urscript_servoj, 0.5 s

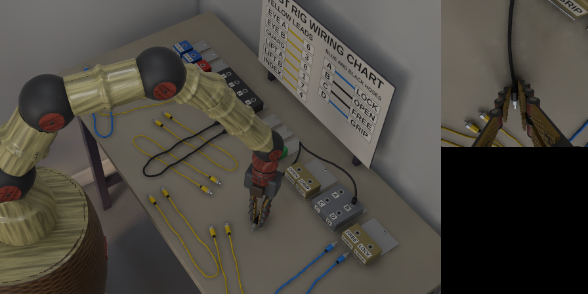R joints -7 35 39 72 -10 38 140, 631 47 22, -6 -12 -99, 83 -56 2, 15. Torso joints 312. Base. Camera 354 -866 1502, 11 62 -78, 99 -17 1
servoj([-0.1281, 0.6174, 0.6890, 1.2551, -0.1795, 0.6595, 2.4424])
rq_move(226)
set_torso([0.312])
set_base([0.000, 0.000, 0.0000])

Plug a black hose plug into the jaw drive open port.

servoj([-0.1265, 0.6193, 0.6883, 1.2554, -0.1743, 0.6642, 2.4339])
rq_move(254)
set_base([0.000, 0.000, 0.0001])
